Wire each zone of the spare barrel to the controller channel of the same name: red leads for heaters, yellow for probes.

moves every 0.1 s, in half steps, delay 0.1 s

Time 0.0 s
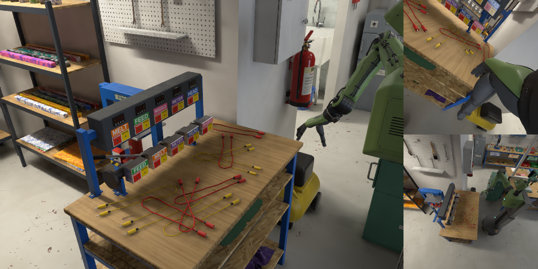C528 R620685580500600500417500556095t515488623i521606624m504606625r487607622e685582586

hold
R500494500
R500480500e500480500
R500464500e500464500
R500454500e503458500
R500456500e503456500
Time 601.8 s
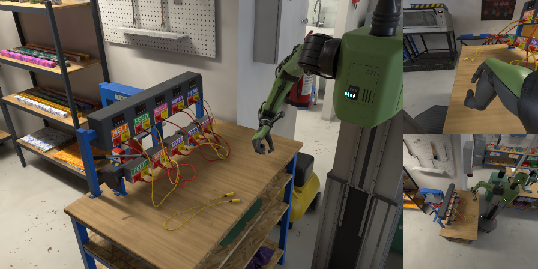C528 R568698570526578443421484441010t517529606i518565608m506543574r490541566e589604584

B500500583
B500500584
R500500500 B500500582
B500500579
B500500576
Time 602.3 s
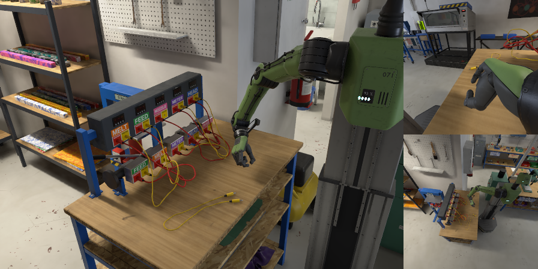C528 R546697547542578454442484420010t517529606i518565608m506543574r490541566e563603567

B500500572
B500500566
R502500501 B500500559
B500500551
B500500543
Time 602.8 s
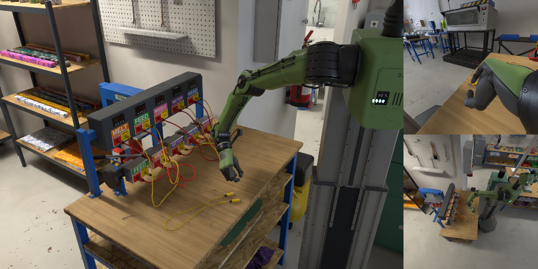C528 R535697523552578466464484408010t517529606i518565608m506543574r490541566e545603547

B500500533
B500500524
B500500514
R500500503
hold
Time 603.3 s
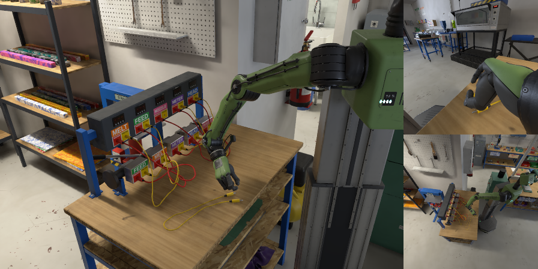C528 R532697512555578472475484405010t517529606i518565608m506543574r490541566e539603536

hold
hold
hold
R500502500
R500512500e500512500
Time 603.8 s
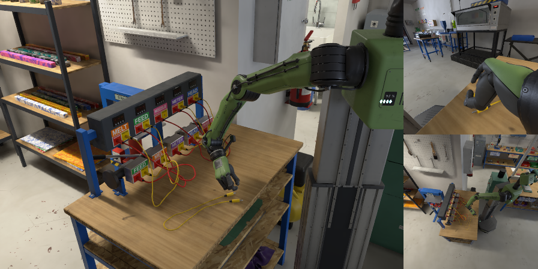C528 R532697513555578472475484405010t517529606i518565608m506543574r490541566e540604536

R500528500e500528500
R500536500e500536500
R500532500e500532500
hold
hold
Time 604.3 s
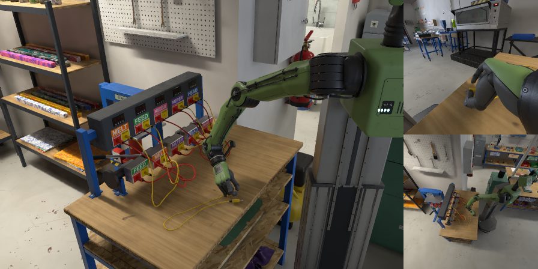C528 R532704512555578472475484405010t517529606i518565608m506543574r490541566e540610536

hold
hold
hold
R502504491501502498500
R504506485504502495500
R504510478505504497500
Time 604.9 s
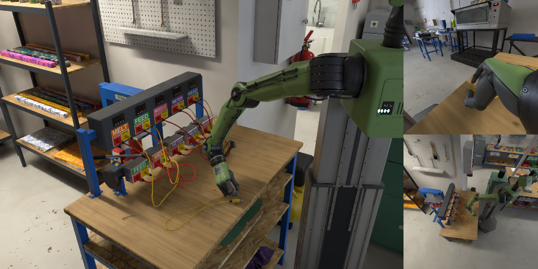C528 R532705512556578472474484405010t517529606i518565608m506543574r490541566e540610536

R503516480507504498500
R502522484508502503500
R499524494508502509500
R493522499509500512500
R488518499509496512500
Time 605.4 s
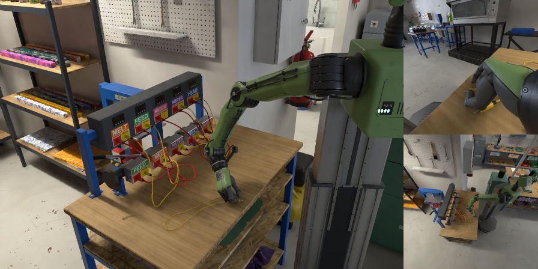C528 R532709508554581475472490405010t517529606i518565608m506543574r490541566e539610536

R484510498507492513500
R484506498505488514500
R491502498503492510500
hold
hold
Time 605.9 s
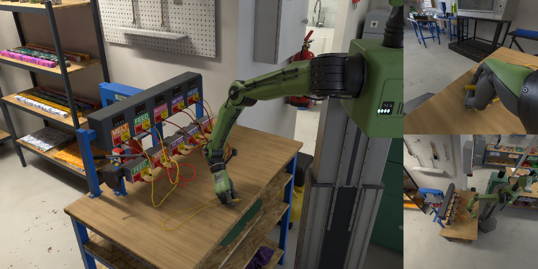C528 R529712508546587483479492403010t518529606i518565608m506543574r490541566e537608535

hold
hold
Rt499499501
hold
R496500499502506494500
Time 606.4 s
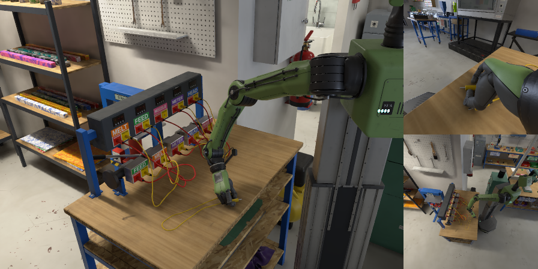C528 R529712508546587483479492403009t518529606i518565608m506543574r490541566e537608535

R490500500506510489500
R491500498506508492500
hold
hold
hold
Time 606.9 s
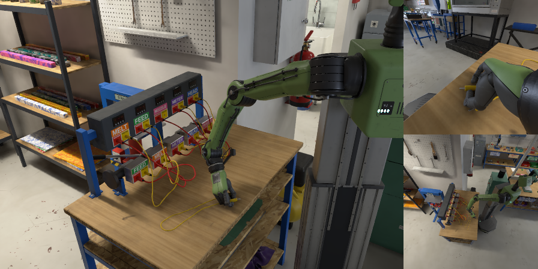C528 R527712508549586484473497404010t517529607i518565608m506543574r490541566e536608535

R500494503495502496500
R499490504493504492500
R496494502495502496500
R492498501499498502500
R493502499502494507500
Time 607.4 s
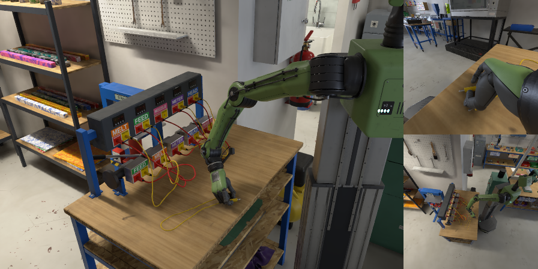C528 R527711508551584480472494404010t517529607i518565608m506543574r490541566e537609535

R497504500504490511500
R500504500
Rt500500499
hold
hold
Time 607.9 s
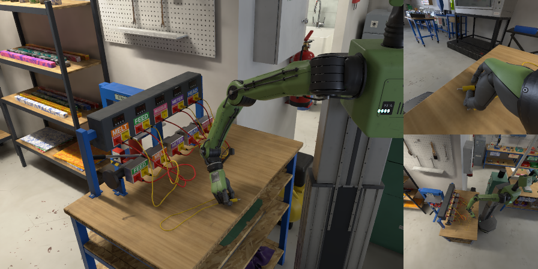C528 R526711508547587484477495403010t518529606i518565608m506543574r490541566e536608534

hold
Rt500501500
R503502500499498502500
R506504499
R506504499499498502500t499500501
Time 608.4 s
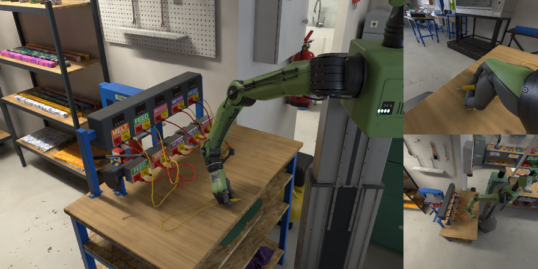C528 R526712508546587484477494403009t518529606i518565608m506543574r490541566e536608535

R504502501499498502500
hold
Rt499499501
hold
Rt499504500i500495500
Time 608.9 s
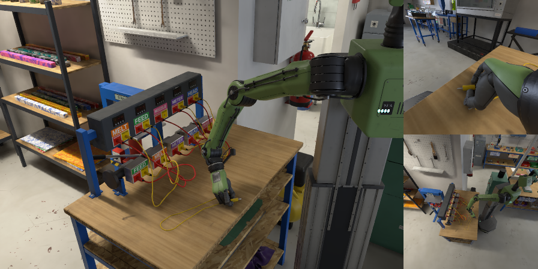C528 R527712509545588484478494403009t518530606i518565608m506543574r490541566e536608535

R503498500501502496500t500504500
R503498500501504496500i500495500
R503498500t500502500i500495500
Ri501495500
Rt500500499i500497499
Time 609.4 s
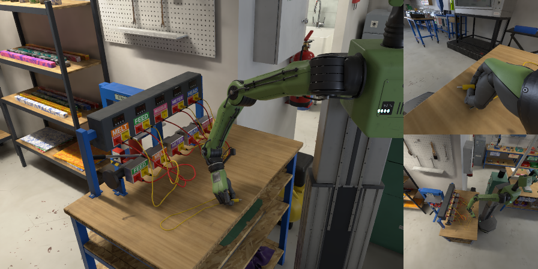C528 R527712509547587484476495403002t517534606i518560608m506543574r490541566e536608535

Rt501508496i502491495m500500498r500500498
Rt502514493i503486492m500500497r500500497
Rt502515492i503486492m500500497
Rm500500497r500500497
Rt500511494i502490494m500500497r500500497
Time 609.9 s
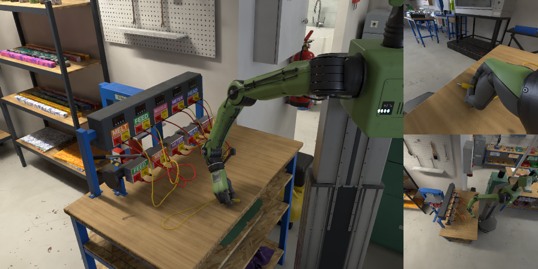C528 R527712509547587484476495403000t518535606i519557608m507543571r490541563e536608535

R501488498495500493500t500507497i502493496m500500497
R502470497488502483500m500500497r500500497
R502450497479498478500t500507496m500500497
R500436497472492478500m500500497r500501497
R499424502468484483500t500508495i500491495m500500497
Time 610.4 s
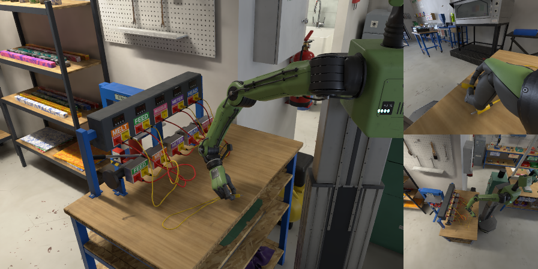C528 R528706508555580477476489404000t518535606i520557608m507543567r490541559e536609534

R498414509464478487500t501510495i501490494m500501498
R491408511465474490500t501512494i502488493m500501498r500501499
R480402510468470493500t501514493i503487492m500501499
R464404497472468496500t501515491i502485490m500501499r499501499
R449412478480466500500t502517490i504484489
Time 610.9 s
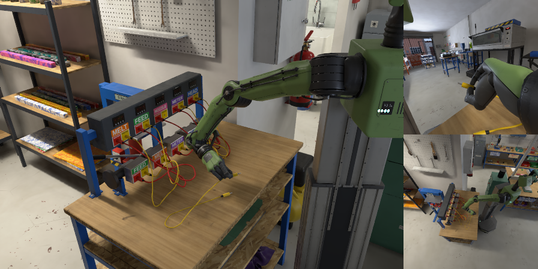C528 R525680510570564469495461408000t519535606i518557608m507544563r490542556e531607531

R439424455485464503500
R436438435489464507500t502518490i503483489
R442452422494468508500t501516491i503484490
R452462412497470508500t500511494i502488493m500500499r500501499
R471474404498472506500t500508496i502491495
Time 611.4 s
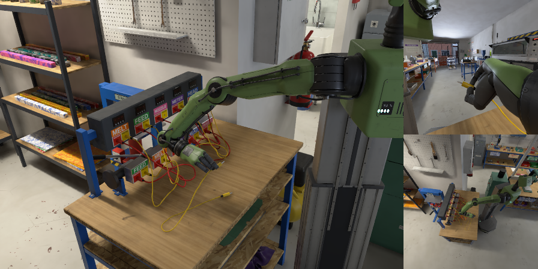C528 R510664496575565485524452416000t519536606i519557608m507545563r489543556e517598516

R493486398499474504500
R514498407499480502500
R531506431500488497500t502509495i499491494m500500501r500500501
R531508461501494496500t502511494i501489493
R517504485t503513492i502488492
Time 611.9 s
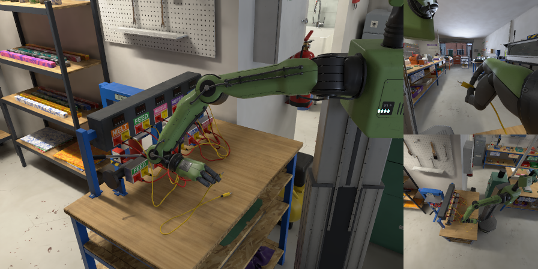C528 R512662474576566499540452422000t518535607i519556608m507545562r489544555e509591502

R504502498t502512493i501488493
Rt502508496i499491495
Ri501492495
hold
hold
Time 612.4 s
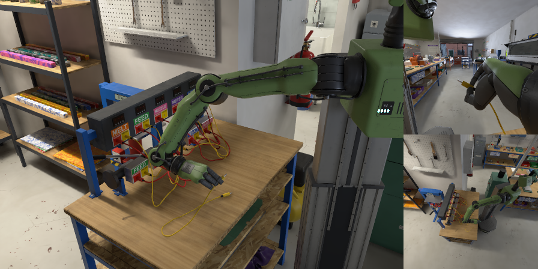C528 R513662473576565499540452422001t519535607i518556608m507545563r489544556e509591501

hold
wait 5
B500500497
B500500491
B500500483
B500500476
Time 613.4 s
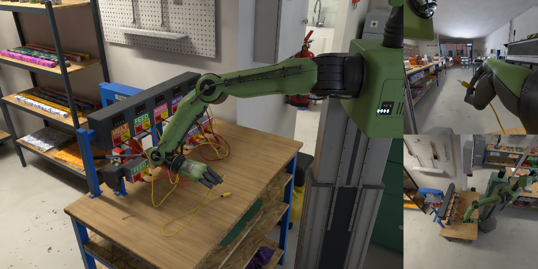C528 R513662475576565498539452421001t519535607i518556608m507545563r489544556e509591502

R500500503 B500500470
B500500464
B500500458
B500500452
B500500447
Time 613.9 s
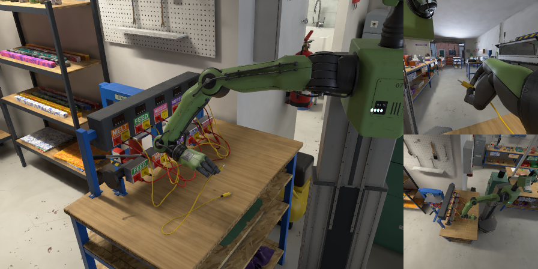C528 R512662490575565488529452417001t519535607i518556608m507545563r489544556e511591517

B500500442
R502500501 B500500437
B500500432
B500500428
R502498501 B500500425
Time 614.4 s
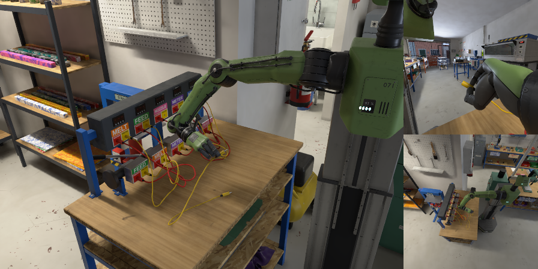C528 R514662515571565473511452413001t519535607i518556608m507545563r489544556e520591543

B500500422
B500500419
R500500500 B500500416
B500500414
B500500413
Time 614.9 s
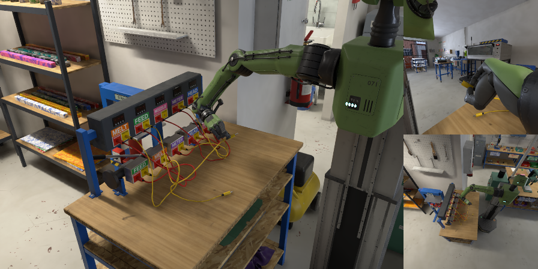C528 R526662548560565454486452413001t519535607i518556608m507545563r489544556e540591573

B500500413
B500500412
B500500412
B500500412
B500500414
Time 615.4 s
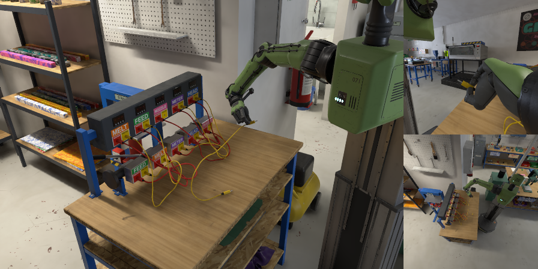C528 R553662581540565436457452424001t519535607i518556608m507545563r489544556e571591598

B500500416
B500500419
B500500421
B500500424
B500500428
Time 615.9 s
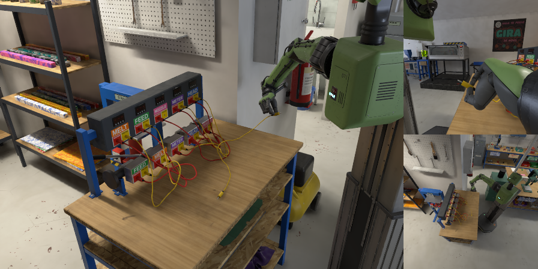C528 R584662601519565427436452440001t519535607i518556608m507545563r489544556e606591611

B500500433
B500500437
B500500442
B500500447
B500500453
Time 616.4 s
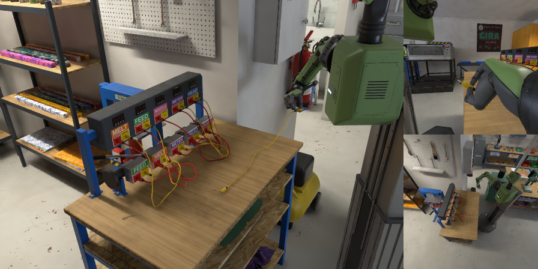C528 R611662609502565424424452457001t519535607i518556608m507545563r489544556e637591614

R498500499t500509495 B500500458
B500500464
B500500470
B500500477
B500500483
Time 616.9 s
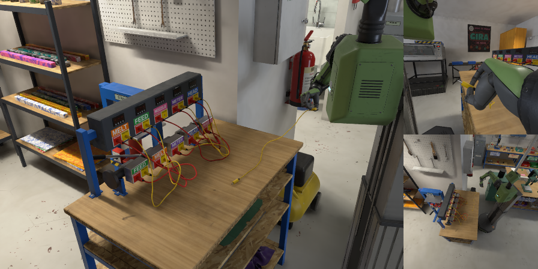C528 R628662611491565425418452468001t519535606i518556608m507545563r489544556e655591612

R496498499 B500500490
hold
hold
B500500500
hold
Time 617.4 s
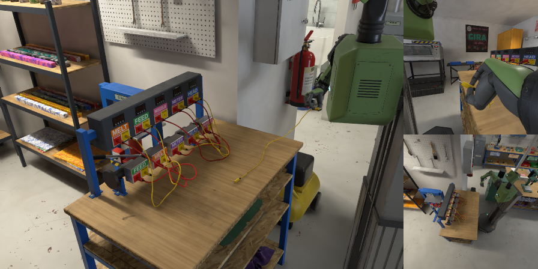C528 R630662611490565425418452470001t519535606i518556608m507545563r489544556e659591611

hold
hold
hold
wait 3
R469516507507506498500i502491495
R438534515515514497500t500510494i502490494
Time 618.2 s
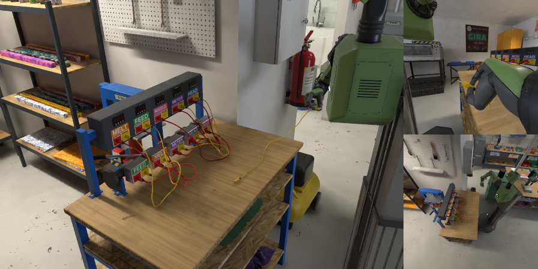C528 R630663611489566425417452470001t519535606i518556608m507545563r489544556e659591611

R416546520518522496500t500511494i502489494
R405550525519528495500t501514492i503487492
R401550529519532495500t501516491i503485490
R400548531519536495500t502518490i504484489
R400546531518540496500t502519488i504482487
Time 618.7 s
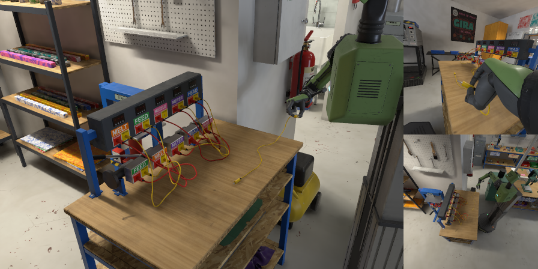C528 R606675617477577441410460482000t518535606i519556608m507545563r489544556e658595611

R399544532516544495500t503521486i505480485
R399542532514546495500
R401536532511550496500
R407532531510552497500
R414528532507552498500
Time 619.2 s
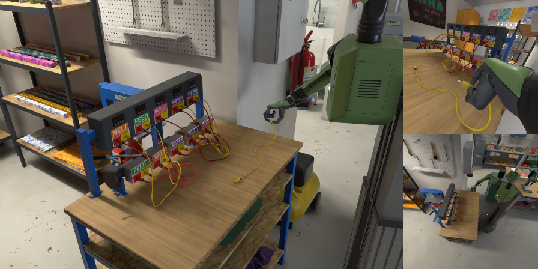C528 R579685626461584462408465516000t518536606i518556608m507545563r489544556e657603608

R420524531503554500500
R424522529500554500500
R429518526496554499500
R434516522493554499500
R438514520492552501500
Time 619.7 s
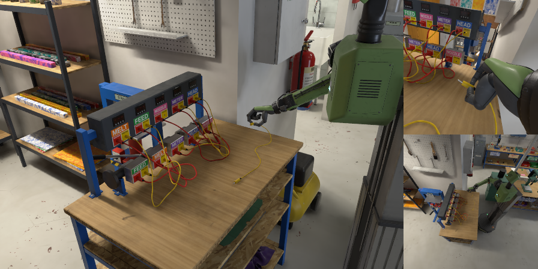C528 R559690634450585483425467557000t519536606i518556608m507545563r489544556e656616602

R441512520490552500500
R445510518487552497500
R448508515484550498500
R450506512482550496500
R453504511481548495500t502519488i504482487
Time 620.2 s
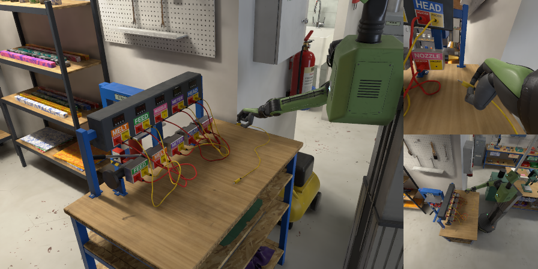C528 R545693639446584498459476588000t519536606i518556608m507545563r489544556e646632594

R456500511482548494500t501516491i503485490
R460498509479546491500t501512494i503488493m500500499r500500499
R464496504477546490500
R466496501475546490500t501510495i502490494
R470494497476544489500
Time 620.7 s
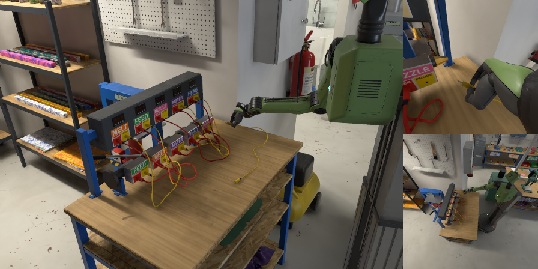C528 R535693641452587503495494600000t518536606i518556609m507545562r489544555e628641587

R471494492474542487500m500500501r500500501
R473494486473542486500
R474494482471540485500
R479496478474534485500
R483496479479526488500
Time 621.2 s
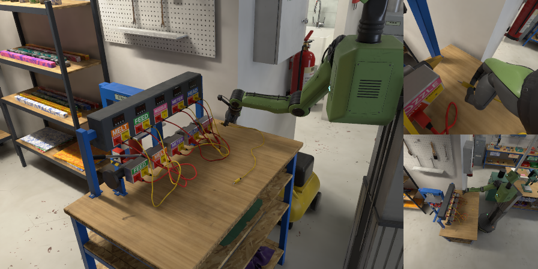C528 R526692637463593496537518591000t518536607i518556609m507545563r489544556e604641584

R491496488488514493500
hold
hold
R503500500500500500500
hold
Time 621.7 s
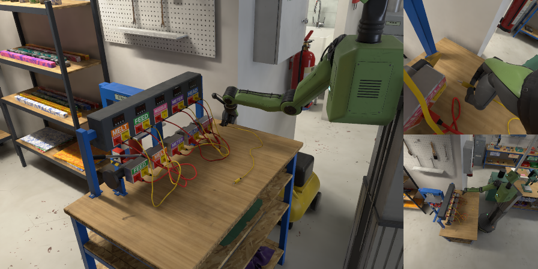C528 R525692635467594492546523586000t518536607i518556609m507545563r489544556e596639582

hold
R490504490497502500500
R481506482495504503500
R471508475493506505500
R469510471492508507500
R471508472493506505500
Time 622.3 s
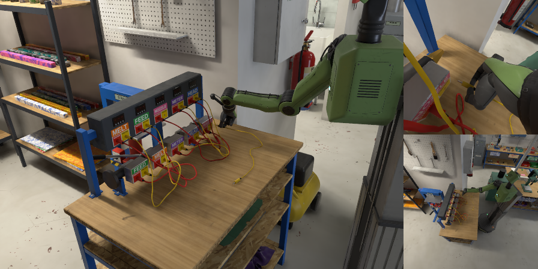C528 R522693632465593490548527584000t518536607i518556609m507545563r489544556e593639581

R479506478495506503500
R487502487496504502500
hold
hold
hold
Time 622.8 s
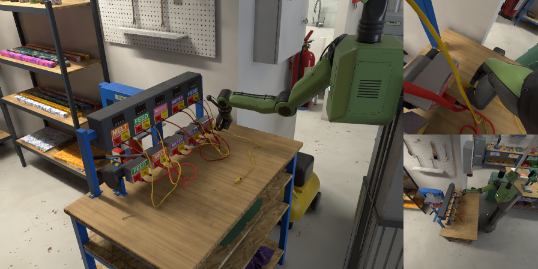C528 R517694627462592487550532580000t518536607i518556609m507545563r489544556e589638578

R495502503498500499500t502511494i503489493
R491502505497500498500t502512493i503488492
R488500506
R491500505
R492498507
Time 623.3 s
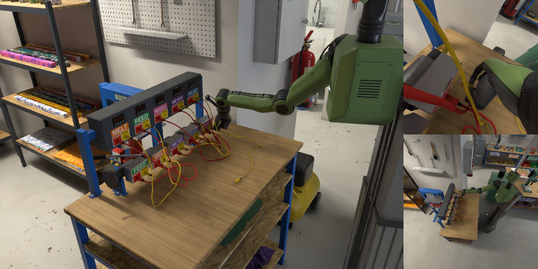C528 R515695628463592486551533580000t518535607i518556608m507545563r489544556e586636579

R493498505500500500500
hold
R497500500500500500500
Rt502515492i503486491
R499500502t502513493i503487492
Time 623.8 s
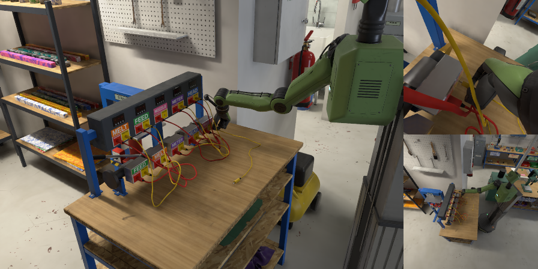C528 R514695629463592485551533580000t519535606i518556608m507545563r489544556e584635579

Rt502516491i503485490
Rt502520488i504482487
R496500502t503522486i505480485
R492500504t503524483i505478482
R489498504499500502500t504524482i506477481
